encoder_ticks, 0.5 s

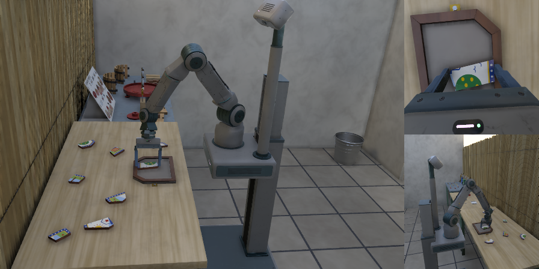R joints -33 34 -29 125 64 41 42, 463 140 33, 0 35 -94, 100 2 1, 95. Torso joints 528. Base. Camera 467 1766 895, -14 -91 -40, -99 12 6
1670,2440,1717,3465,2780,2514,2521,95,528,0,0,2048

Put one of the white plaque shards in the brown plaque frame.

1667,2442,1715,3465,2778,2510,2524,110,528,0,0,2048
